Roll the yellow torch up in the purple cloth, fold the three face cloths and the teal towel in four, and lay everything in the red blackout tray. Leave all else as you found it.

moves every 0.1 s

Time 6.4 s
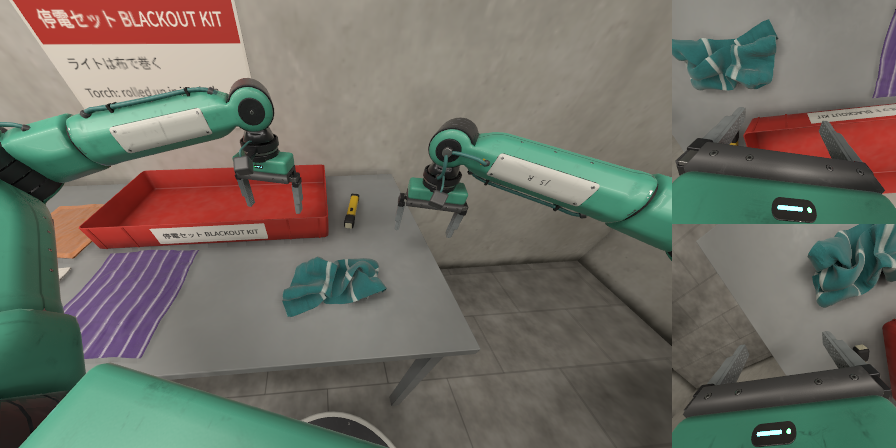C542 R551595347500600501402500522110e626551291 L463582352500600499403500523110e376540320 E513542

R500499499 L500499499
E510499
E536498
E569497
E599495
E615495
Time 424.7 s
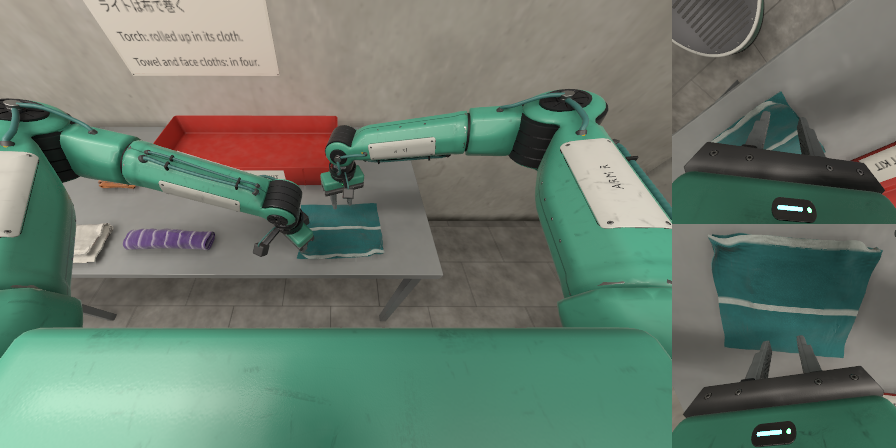C556 R503635361501600502405502470038e587553330 L472640327499599513429490569041e386551320 E500555

R478499516498517501500 L501500497498484498500
R477501513499517500500 L501500497498484498500e500504500
R476502511499518499500 L501500497499484498500
R476504509499518499500 L501502497499483498500
R477505508499518499500 L501503497498484498500
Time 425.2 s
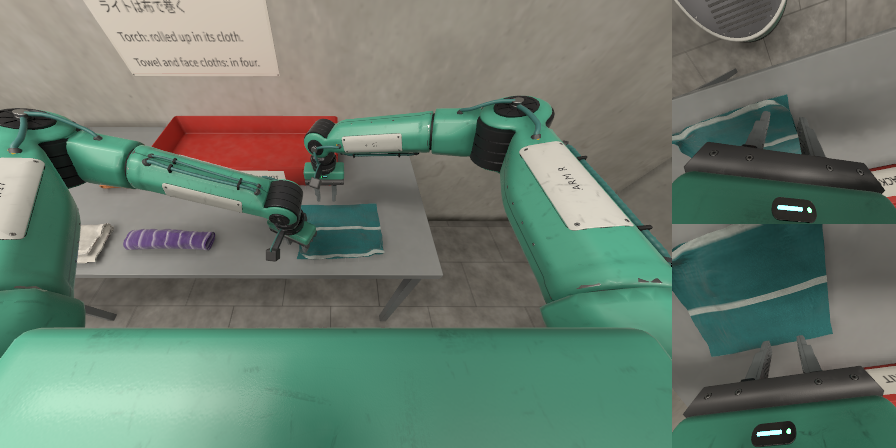C556 R490637369502600498400502505038e572556332 L472642326499600510409495542041e386554320 E500555

R477505508500517499500 L501502498498484498500
R477504508500517499500 L501502498498484498500
R476504508500517499500 L502502497498483498500e500504500
R476504508500518499500 L502503497498484498500
R478504507500517499500 L502502498499485499500
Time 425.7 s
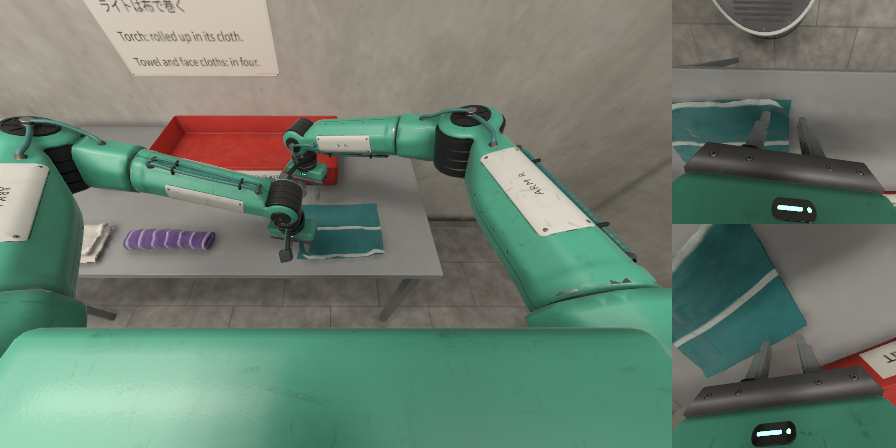C556 R477640373503600496407504536038e557560333 L473643325500600506401499514041e385557319 E500555

R482503506500514499500 L501502498499487499500
R486502505500511499500 L502501498499490499500
R490502503500508500500 L501501498499492499500
R495500501500504500500
hold
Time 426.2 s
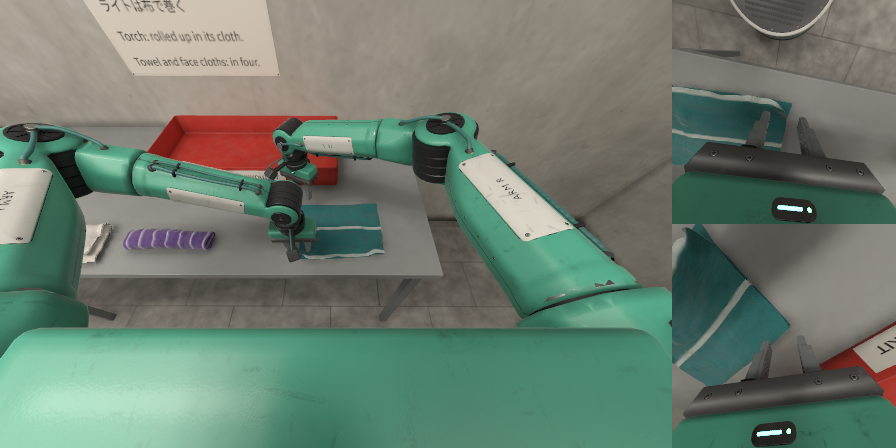C556 R471641376504600495413506550038e547563331 L473644325501600504400501499041e385559319 E500555

hold
R501499499
hold
hold
L502499499
R502499499
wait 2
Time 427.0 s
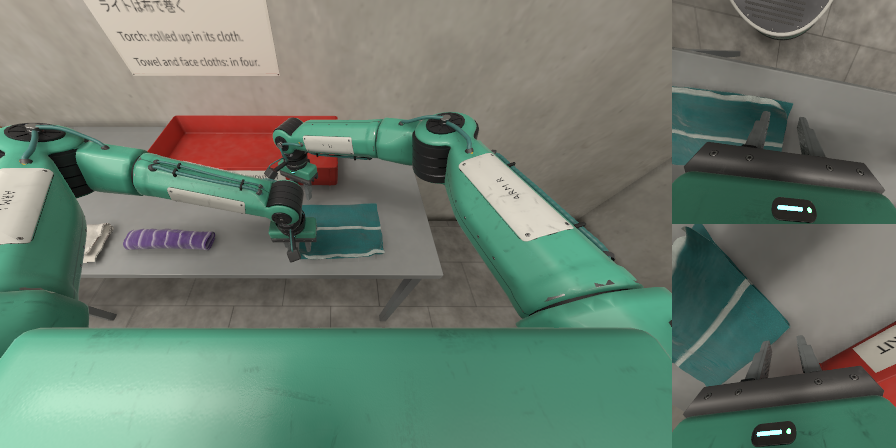C556 R471641376504600495413506549038e547563331 L473644325501600504400501500041e385559319 E500555

hold
R501511497 L500510499500500500494
R501523495501500500500 L500521498
R501530496 L500527498
R501527498 L500525499e506512502
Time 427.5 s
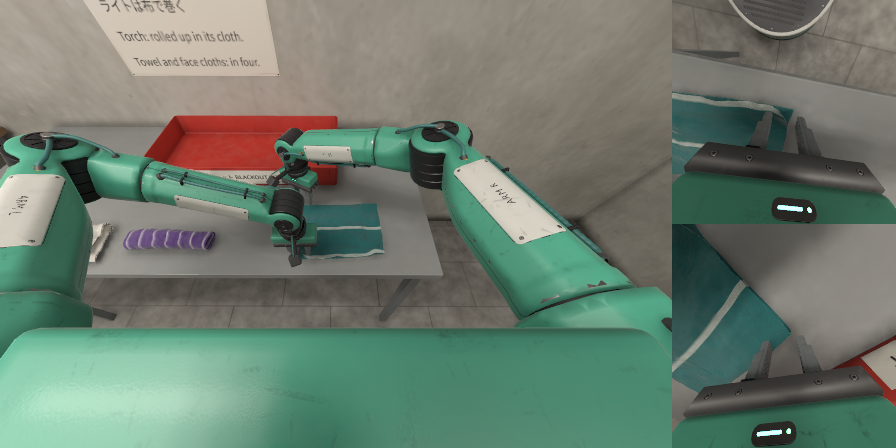C556 R471649375504600496413505549038e546567331 L473651325501600504400501500035e385564319 E500555

R501519498 L500517498e505507502
R502510498 L501508499e502504501
R502504499 L501504499e501504500
R501503499 L501504499e502505500
hold
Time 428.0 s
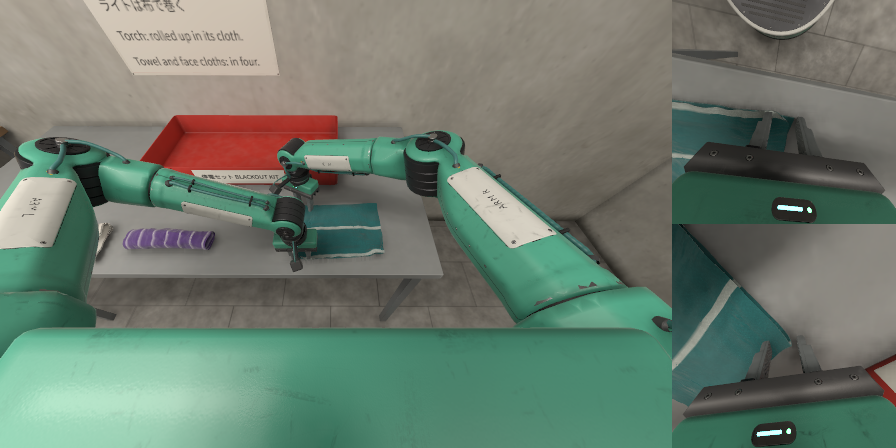C556 R472655375504600496413505549038e545571330 L473656325501600504400501500035e386566320 E500555

R501501499
hold
hold
R501502499500500500497 L501502499500500501497
hold
R501502499500500500497 L500502499500500501497
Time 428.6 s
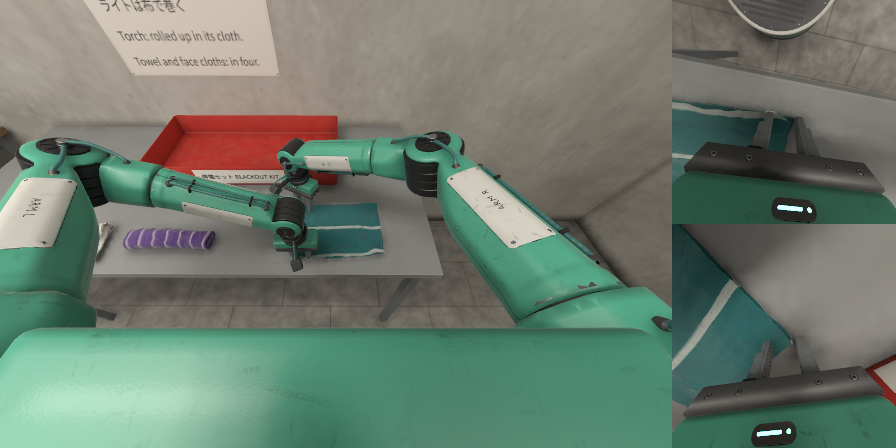C556 R471655375503600496413505550035e545571331 L473656325501600505400501500032e386566320 E500555

hold
R501502499499500500497 L500502499500500500497
hold
R501502499500500500497 L500502499500500501497
hold
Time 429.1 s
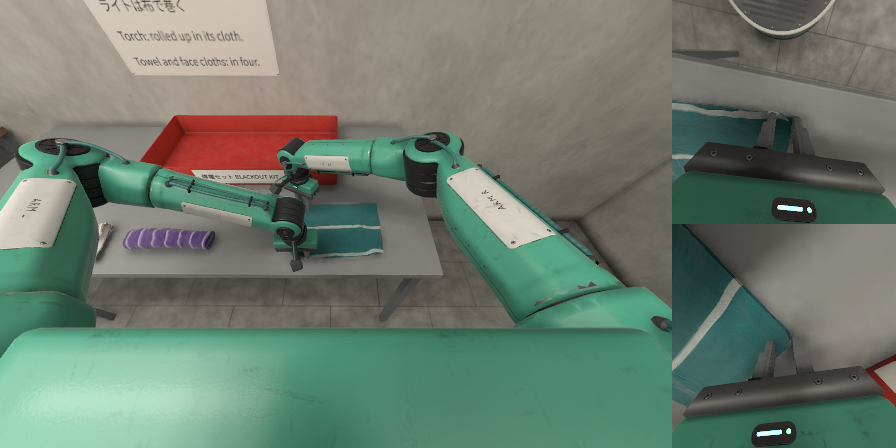C556 R471655375503600496413505549026e545571331 L473656325501600505400501500023e386566320 E500555

R501502499500500500497 L500502499500500501497
hold
R501502499500500500497 L499502499500500501497
R501502499500500500495 L499502499500500501495
R500502499500500500495 L500502499500500501495
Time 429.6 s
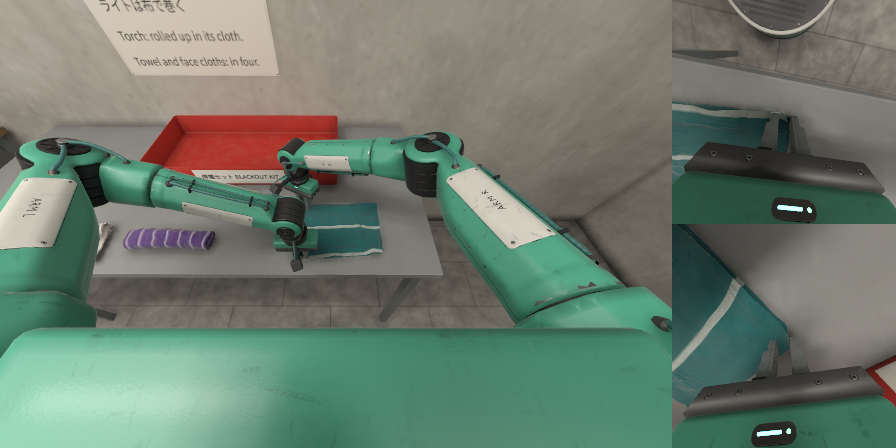C556 R472655375504600495413505549018e545571331 L473656325501600505400501500016e386566320 E500555

R500502499500500500495 L500502499500500500495
R500502499501500501495 L500502499500500500495
R500502499501500501496
R500502499500500500497 L500503499499500501497
R501502499500500500500
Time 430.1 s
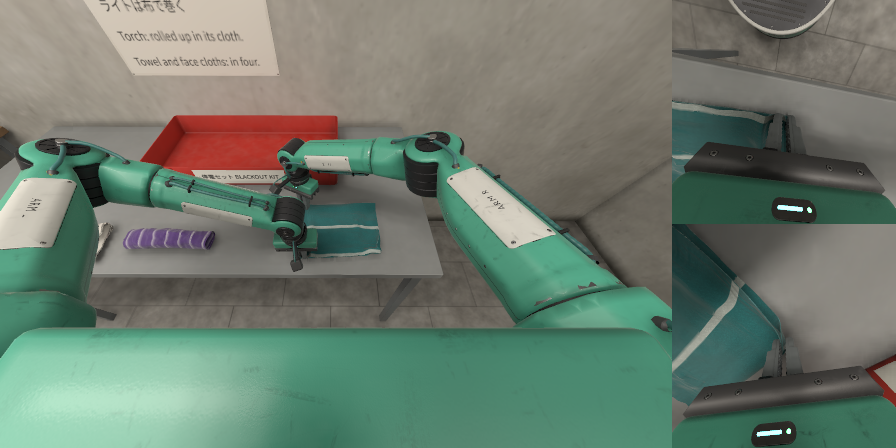C556 R471655375504600496413505549007e545571331 L473656325501600505400501500007e386566320 E500555

R501502499500500500497 L500503499
hold
L500503499500500500497
L500503499500500500504
L500504499500500501504
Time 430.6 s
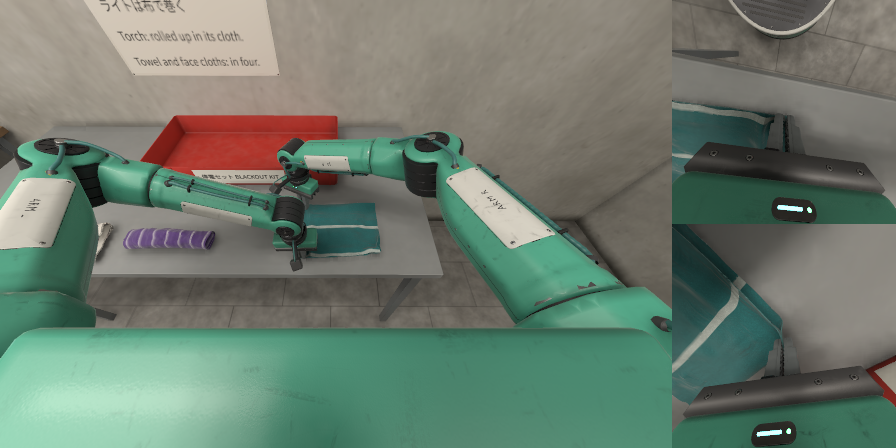C556 R472655375504600495413506549003e545571331 L473656325501600505400501500005e386566320 E500555

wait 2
L500503499
R501501500 L500502499
hold
R501501500501500501497 L501502499
hold
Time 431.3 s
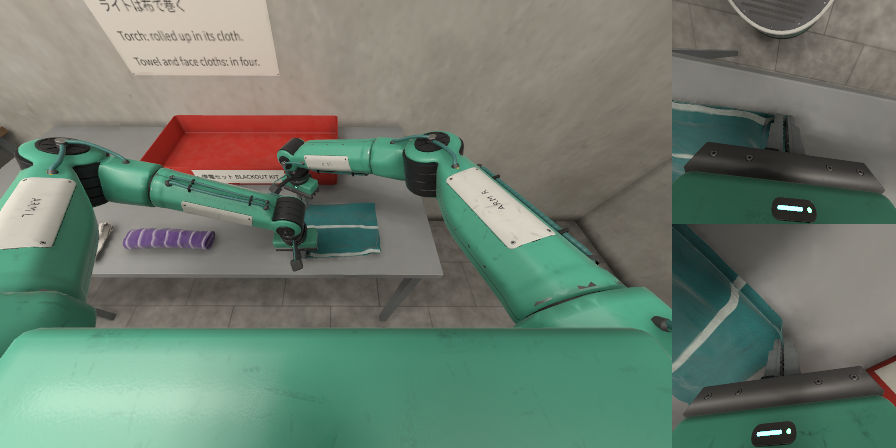C556 R472655375504600496413505549003e545571331 L473655325501600505400501500005e386566320 E500555

hold
R501501500500500500504
hold
hold
L501501501
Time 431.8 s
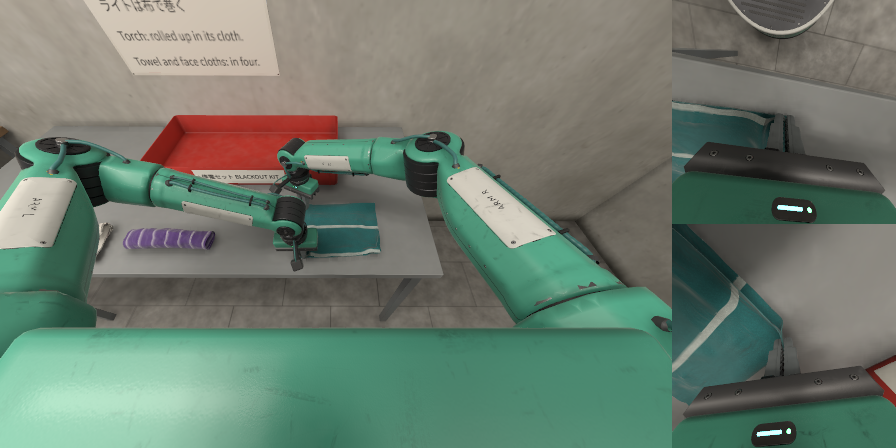C556 R472655375504600495413505549003e545571331 L473655325501600505400501500004e387566320 E500555

L502500503
L502499505
L502499505
R501501499 L503499505500500500504
L503498505
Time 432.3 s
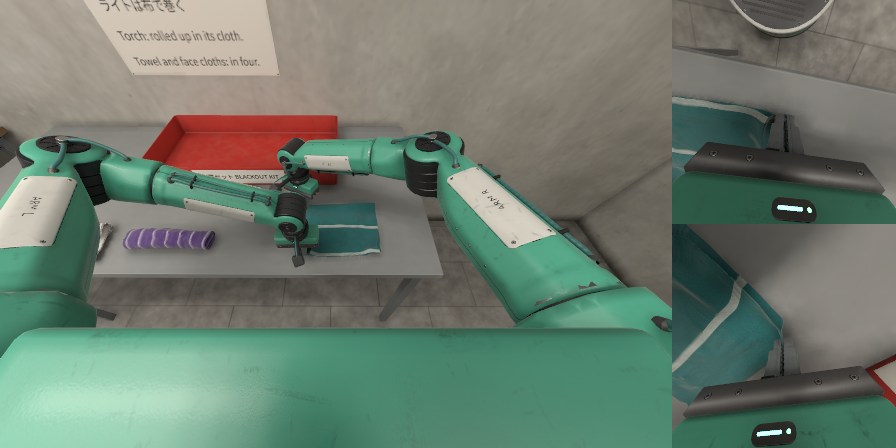C556 R471655375503600496413505549003e545571331 L474655327501600504400501500003e387565320 E500555

hold
hold
hold
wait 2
L500499500500500500535
L500498500
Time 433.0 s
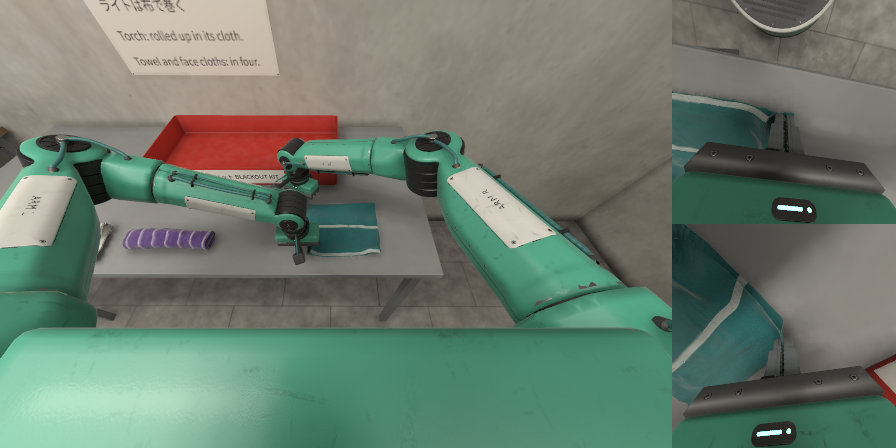C556 R471655375503600496413505549003e545571331 L474654328501600504400501500013e387565320 E500555

L501496500
L501493498
L501489496502500500500
L501488493503500500500
L501490492
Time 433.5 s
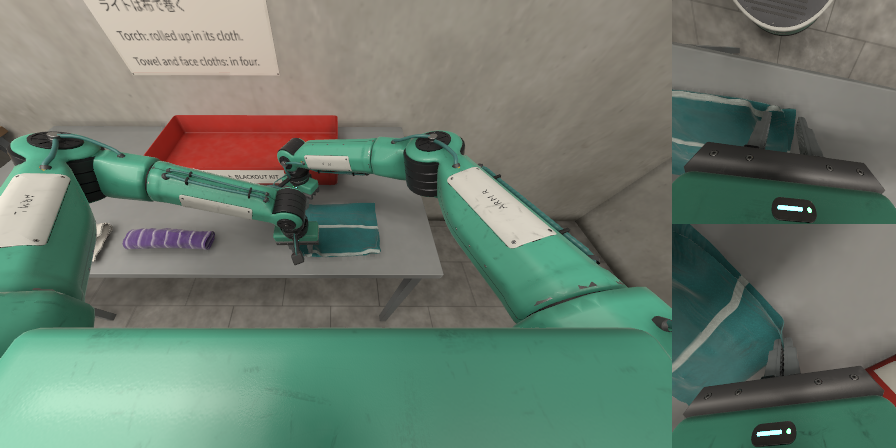C556 R471655375503600496413505549003e545571330 L474650327501600507400501500038e386563320 E500555

L501493493
L501496495
hold
hold
hold
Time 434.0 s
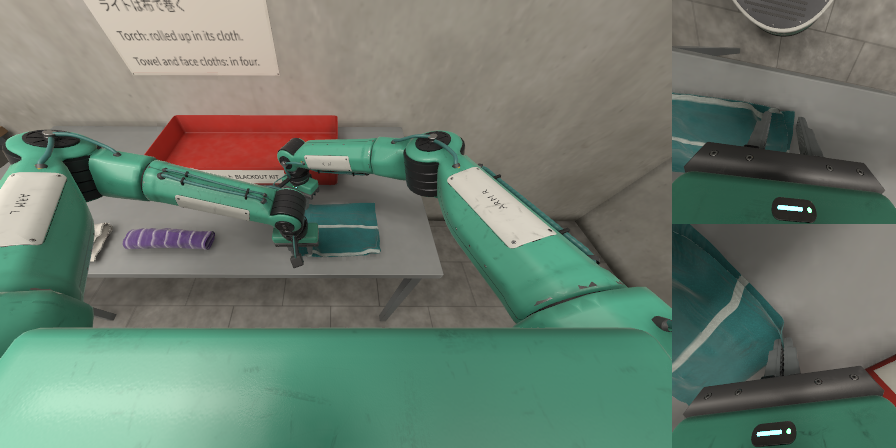C556 R471655375503600496413505549003e545571330 L474649325501600507400501500038e386563320 E500555

L501505501500502501505
L501510501500503501500e505501503
L501513500e505505502
L501512500500501500500
L501511499
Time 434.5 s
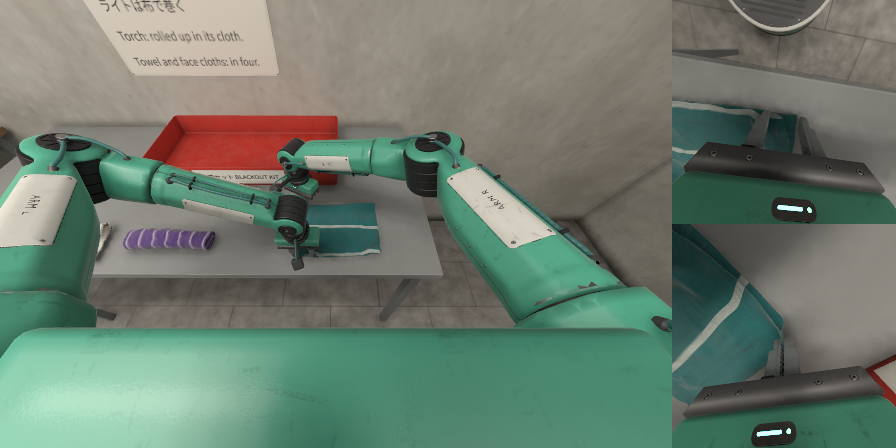C556 R471655375503600496413505549003e545571330 L474654326501600507400500503043e388565320 E500555

L501510499
L501506500
L501503499
L500503499
hold
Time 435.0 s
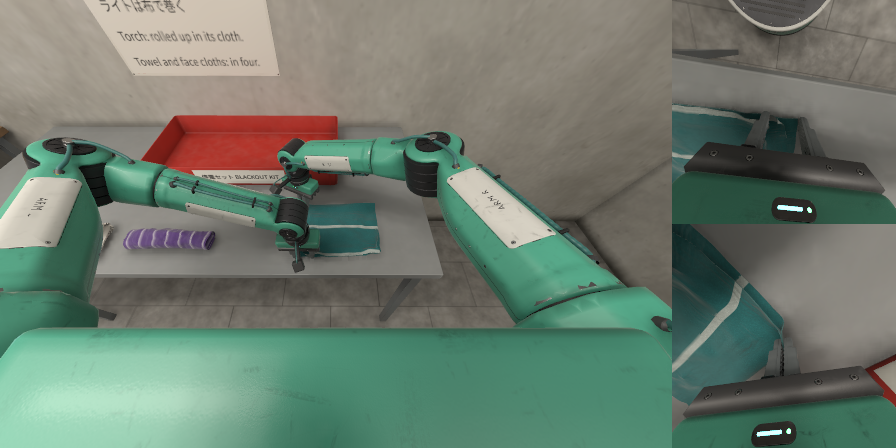C556 R472655375503600496413505549003e545571331 L474656326501600507400501503043e388566321 E500555

hold
L500502499500500501497
hold
hold
L500502499500500501497
hold
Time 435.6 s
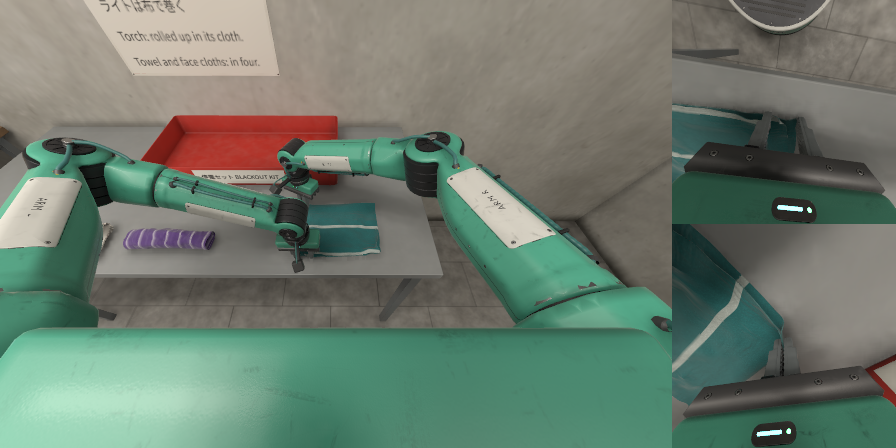C556 R471655375503600496413505549003e545571331 L474656326501600507400501503037e388566321 E500555

L500503499500500501497
hold
L499502499499500501497
hold
L499503499500500501497
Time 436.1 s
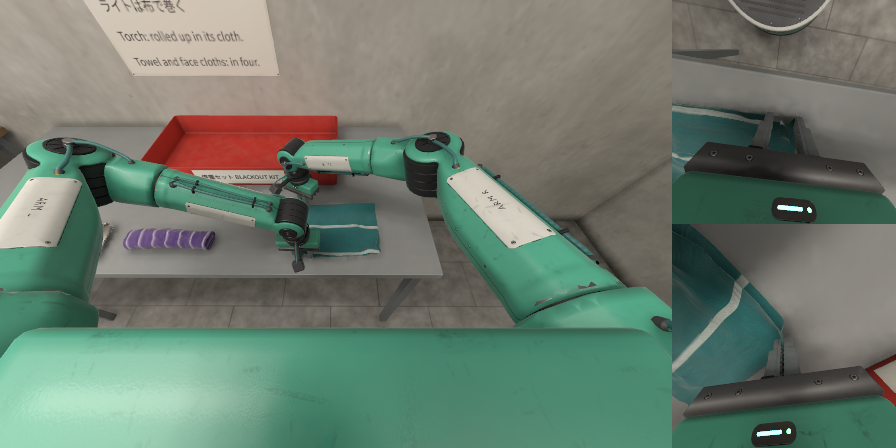C556 R471655375503600496413505549003e545571331 L474656326501600507400501503031e388566321 E500555

hold
L499502499500500501497
hold
L500503499499500501497
hold
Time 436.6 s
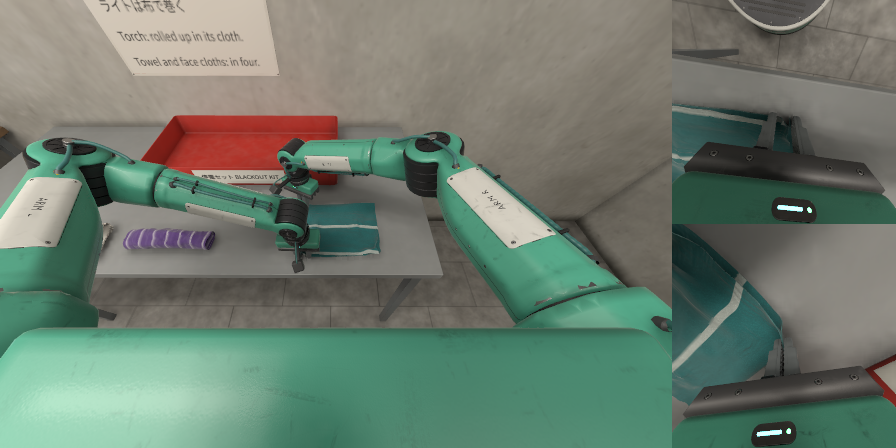C556 R471655375503600496413505549003e545571331 L474656326501600508400501504023e388567321 E500555

L499502499500500501497
hold
L499503499500499501497
hold
L499503499499500501497
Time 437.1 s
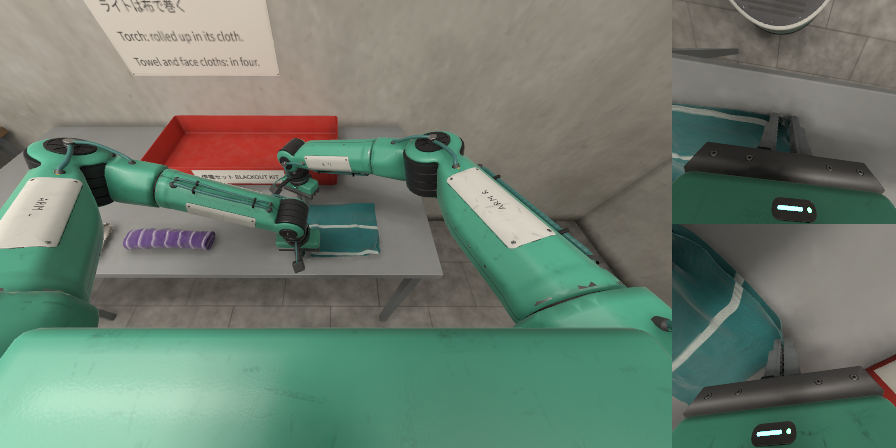C556 R471655375503600496413505549003e545571331 L474656326501600508400501503017e388567321 E500555

hold
L499503499500500501497
hold
L499503498500500501497
hold
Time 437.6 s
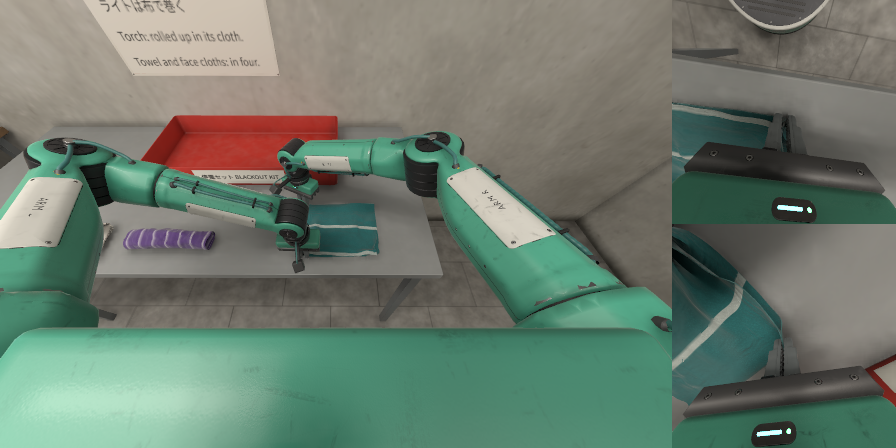C556 R471655375503600496413505549003e545571331 L474656326501600508400501504008e388567321 E500555

L499503499499500500497
hold
hold
hold
hold
L500502499500500501497
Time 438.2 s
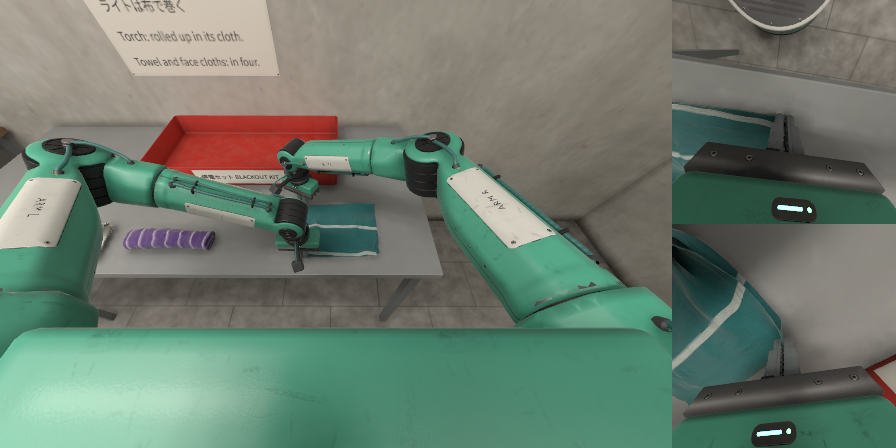C556 R471655375503600496413505549003e545571331 L474656326501600507400501504003e388567320 E500555

L500501499
hold
L500501499500499501504
hold
L500501499499500500500
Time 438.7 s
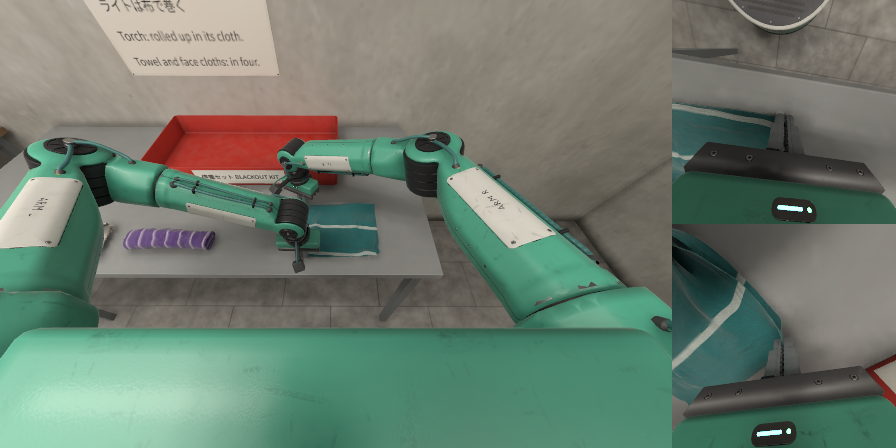C556 R471655375503600496413505549003e545571331 L474656326500600508400500503003e388567321 E500555

hold
hold
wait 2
R502498499 L501498499
R503493499500499501500 L502494498
R504488500 L503488499
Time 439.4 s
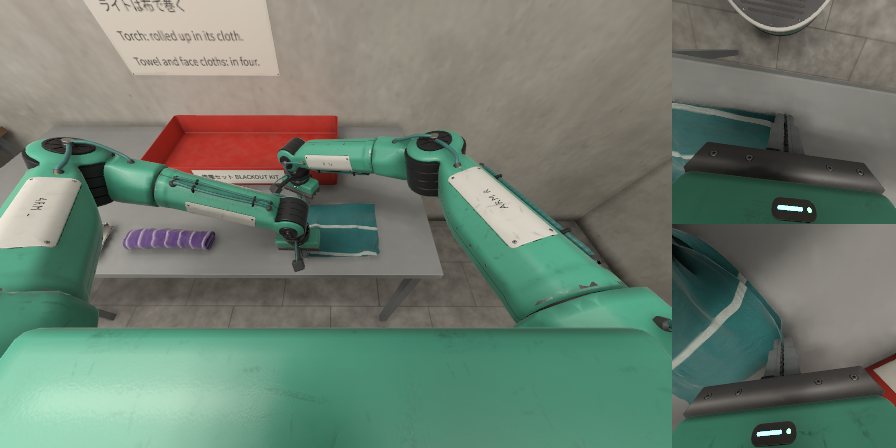C556 R472654374503600496413505549003e546570330 L475655326501600507400501503003e388566320 E500555

R505484500500498501500 L504484499
R504482499500497502500 L504482499e504487503
R504483499500497502500e507490502 L504483499501500501500e502489503
R505485500 L504485499e502492502
R504486500500498501500 L503487498e501494501
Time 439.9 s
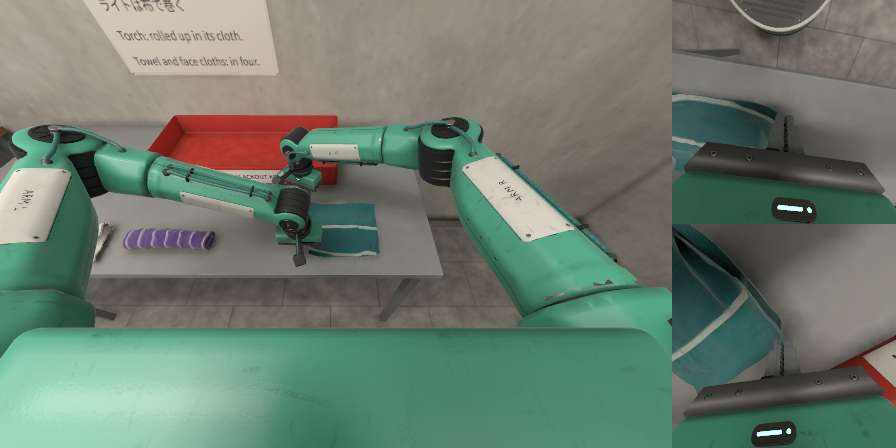C556 R474646375501600496411503545003e551564332 L476647326500600507400500503003e389561321 E500555

R503489499 L503489499e501495501
R503492499500499501500 L502492499e501495501
R502495499 L502495499e502497501
L501498499
hold
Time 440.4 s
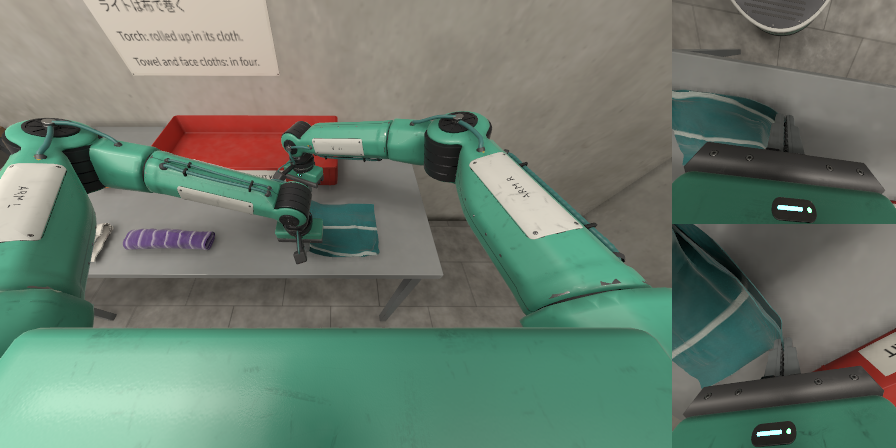C556 R474643375500600496410502544003e552563332 L477644326500600507400500503003e389559321 E500555

R501500499
hold
R502498499 L502498499
R505492499500499500500 L505492499
R509484500 L508484499
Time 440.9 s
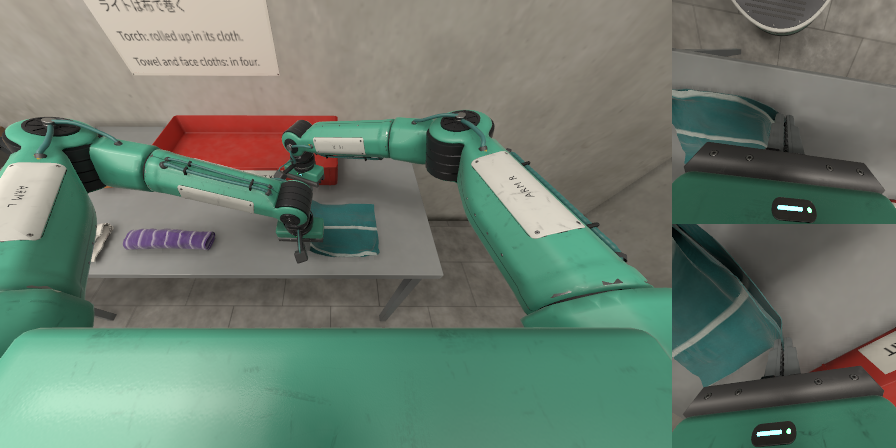C556 R476641375500600496410502543003e553562332 L478642326500600507400500503003e390559322 E500555

R513475500500498501500 L513476499
R516470500500498501500 L516471500
R517467501500498500500 L517468500
R517468501500497500500 L517467499e511483505
R517468500501497500500e517482500 L517467499e512481505
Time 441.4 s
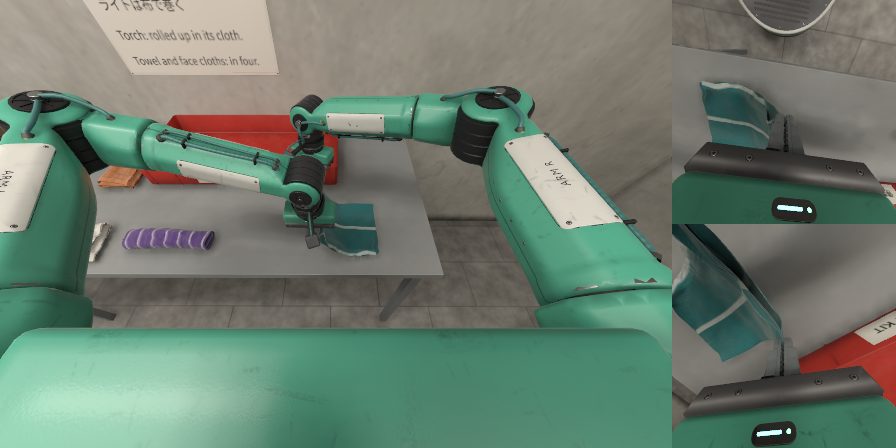C556 R484625376500600496408501539003e562552333 L485625326500600508400500503003e395549324 E500555

R519467501501498500500 L517468500e514482505
R519466501500498500500 L518468501e515482505
R519471501500498500500 L519470500e515486505
R519469502500498500500 L519469501e516484504
R520469502500498500500 L519469501e517485504
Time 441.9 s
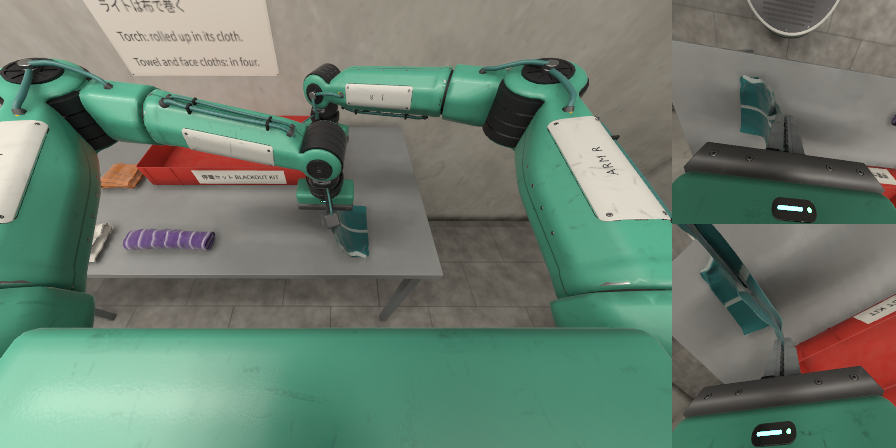C556 R493610377500600497407501536003e572543332 L495610327500600507400499503003e403541327 E500555

R521470502500498500500 L520470501e517484503
R521470502501498500500 L521470501
R521470502501498500500 L521470501
R521470502501498500500 L520470501
R520470502500498500500 L520470502
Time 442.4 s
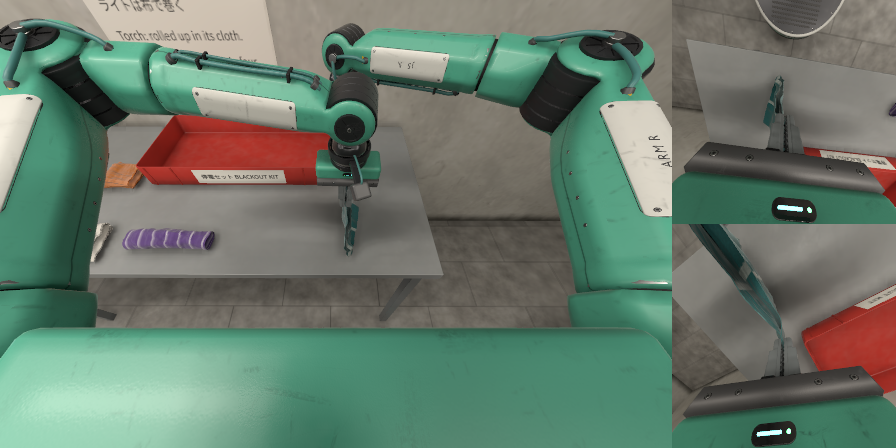C556 R504594379500600498405500533003e582535329 L505595328500600507400499503003e412532328 E500555

R519470502500498500500 L519470502
R519469503500498500500 L519469502
R518469503500498500500 L518469502
R518468503 L517469503
R517468503500499500500 L516469503e516485498
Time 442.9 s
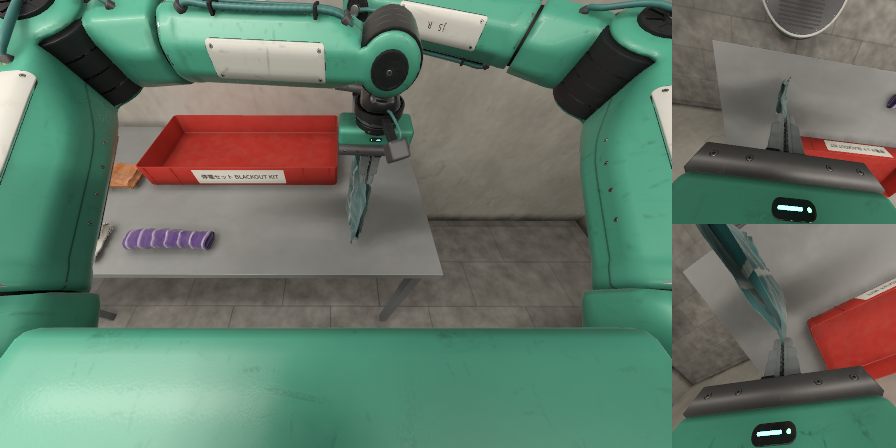C556 R513580380499600498405500530003e588529326 L514580330500600507400499503003e421525328 E500555

R516467504 L516468503e516484497
R516468504500498500500 L516469503e516485497
R515471503 L515471503e516488497
R513474502 L513474502e514490497
R510479502501499499500 L510479501e511491497
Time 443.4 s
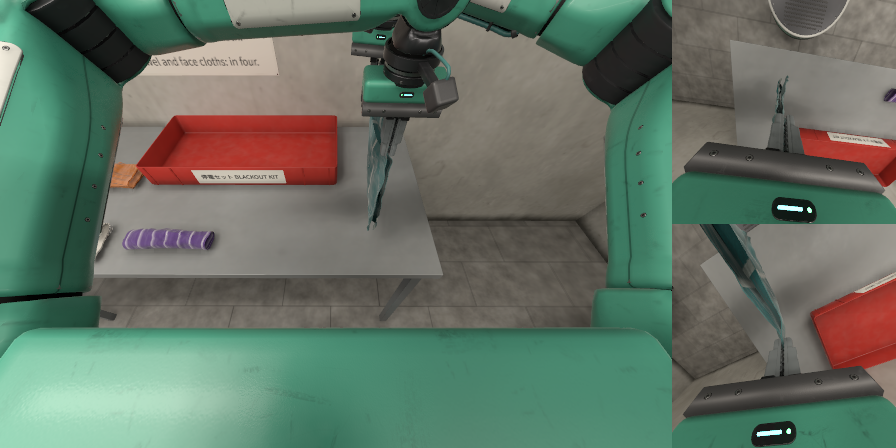C556 R522563383499600498404500528003e591523323 L523564332500600507400499503003e430517326 E500555

R506484501 L506485501
R503492500 L503492500
R500497499500500500500
R499499499 L499499499
R499499499
hold
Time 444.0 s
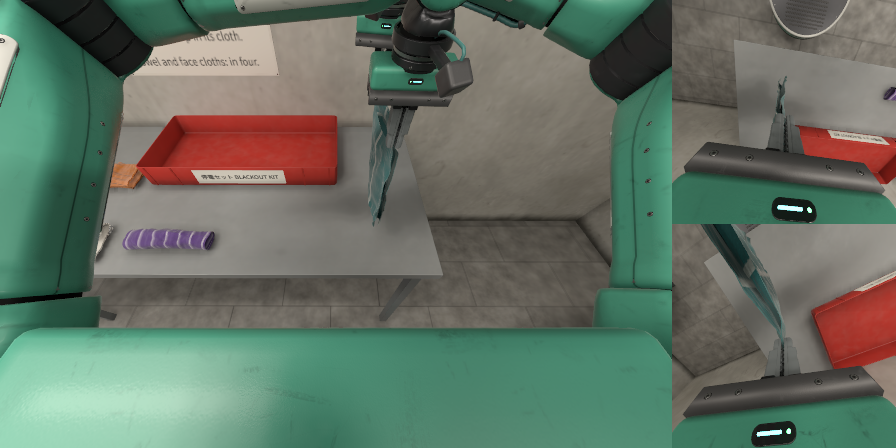C556 R523561383500600498404500527003e591521322 L524561332500600507400499503003e432515325 E500555

hold
hold
R498499499 L498499499
hold
hold
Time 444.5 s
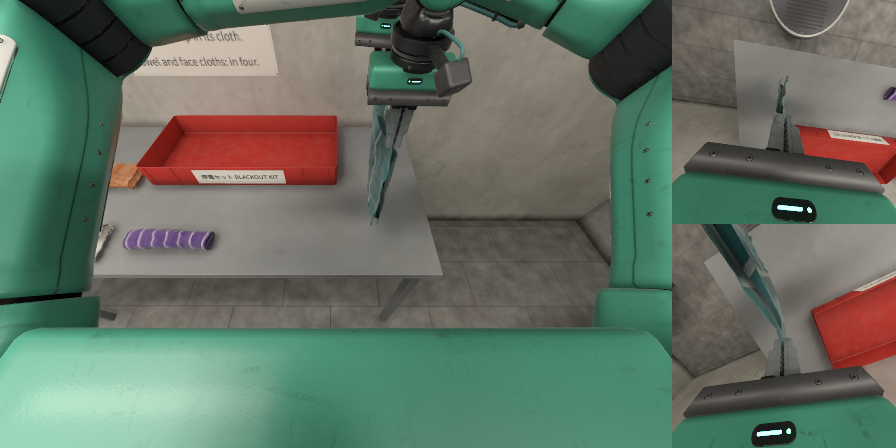C556 R523561383500600498404500527003e591521322 L524561333500600507400499503003e431515325 E500555

L499499498
hold
B502502500
B508507500
B516515500
B524523500
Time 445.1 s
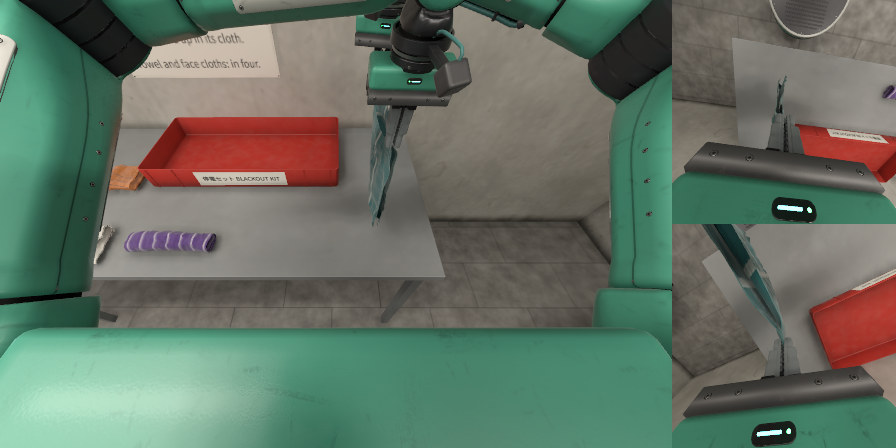C555 R522560384499600499404500527003e590521323 L523561333499600508400499503003e430515326 E500555

L495501502499500499500 B532530500
B539536500
L499499499 B544541500
B548544500
B550546500
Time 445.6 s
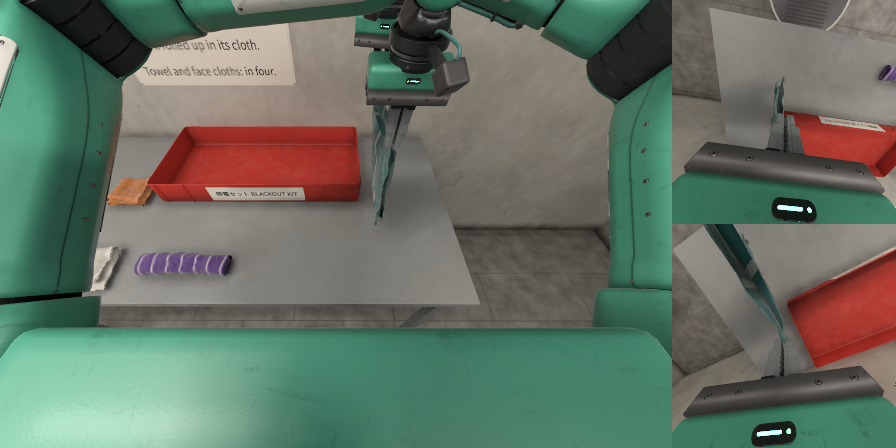C556 R523561383500600498404500527003e591521322 L524561333500600507400500503003e431515325 E500555

B550546500
B548545500
B546543501
B542539501
B537535500
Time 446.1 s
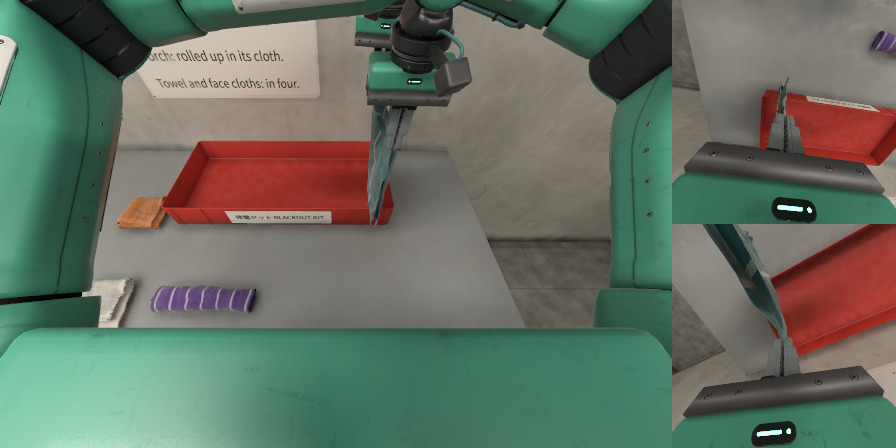C556 R523561383500600498404500527003e590521324 L524561332500600507400500503003e430515327 E500555

B530528500
B522521500
B514513500
hold
hold
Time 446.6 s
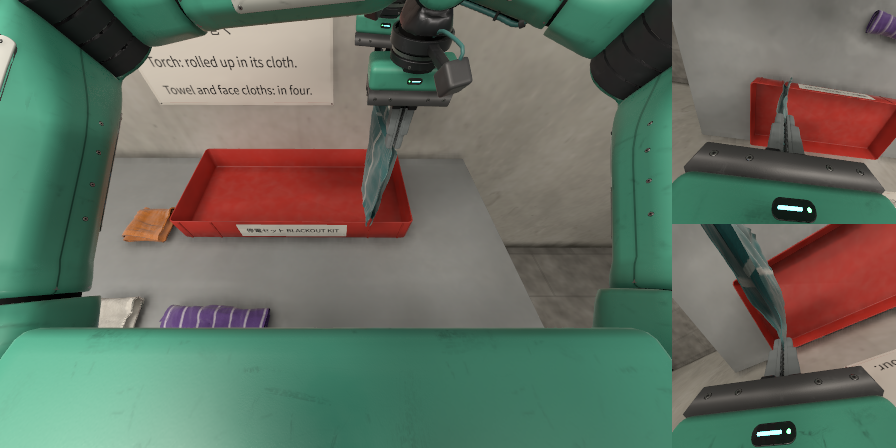C556 R523561382500600498404501527003e592521321 L524561332500600507400500503003e432515324 E500555

hold
hold
hold
hold
hold
